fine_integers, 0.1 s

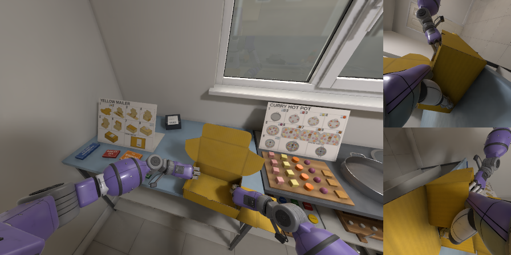R 466 -117 804, 70 4 -72, -5 100 0, 0, tips 16 39 123, 21 51 126, 4 51 125, -12 48 122. L 505 111 806, 54 -24 -81, 10 97 -22, 14, tips 13 -42 126, 21 -72 125, 4 -69 125, -13 -69 121. Base. Camera 136 21 1395, 78 19 -60, 24 -97 0
46615,-11709,80360,-572,23679,267,0,1555,3910,12333,2082,5135,12586,369,5053,12484,-1213,4797,12205,50542,11094,80597,446,25432,-3255,1363,1341,-4182,12572,2077,-7224,12474,385,-6867,12491,-1281,-6868,12138,0,0,0

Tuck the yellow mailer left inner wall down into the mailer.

46752,-11619,79956,-701,23533,306,0,1460,6722,10931,1867,2608,11247,398,4773,12347,-1170,4568,12106,50556,10792,79821,937,25110,-2974,0,1641,-6582,11672,2077,-6824,12374,385,-6667,12391,-1281,-6840,12131,-1,1,-1
